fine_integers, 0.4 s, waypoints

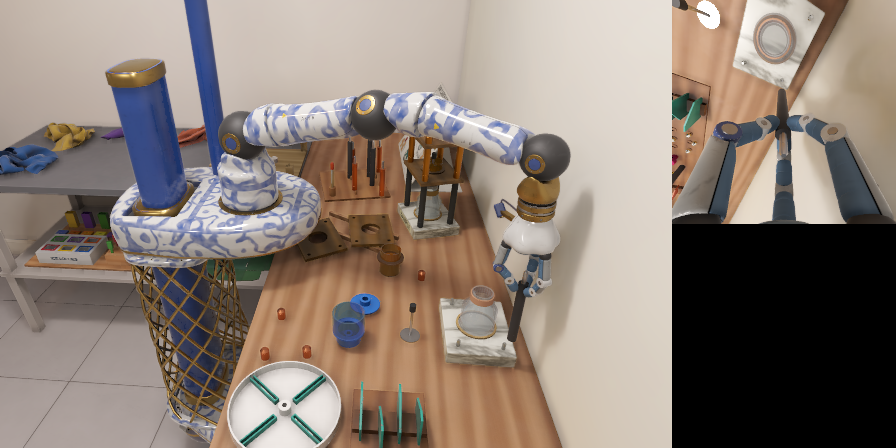R 649 -307 211, 6 -4 -100, 99 -10 7, 12, tips 0 -15 146, 11 6 146, -12 7 146. Base. Camera 368 -997 762, -8 84 -53, 100 9 -1
64868,-30745,21068,22842,20548,331,1168,0,-1458,14572,1092,605,14603,-1245,736,14570,0,0,0

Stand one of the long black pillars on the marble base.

64911,-29356,18785,23017,20706,236,0,0,-113,13898,-633,-467,13502,508,-268,13502,-10,-8,0
